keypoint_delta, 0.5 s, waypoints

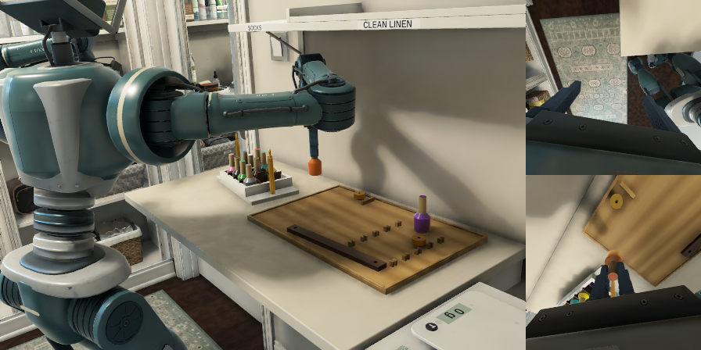R 104 349 1209, 0 100 -1, -6 -1 -100, 15. L -494 252 1371, 0 100 0, 30 0 -95, 110. Base. Camera 483, -2 32 95, 100 8 0

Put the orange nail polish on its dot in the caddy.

R402496570495500489503501519 L500500500 B500500500
